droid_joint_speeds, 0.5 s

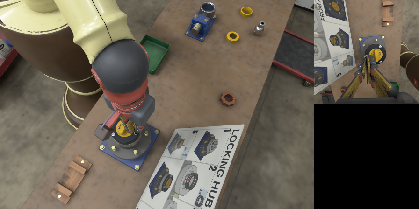R joints 35 17 29 85 -1 48 -114, 521 -343 190, 0 -1 -100, -98 19 0, 4. Torso joints 259. Camera 629 -487 726, -13 38 -91, 94 35 1

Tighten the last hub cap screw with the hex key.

[0.00, 0.00, 0.00, 0.00, 0.01, -0.01, 0.22, 1.00, 0.000]
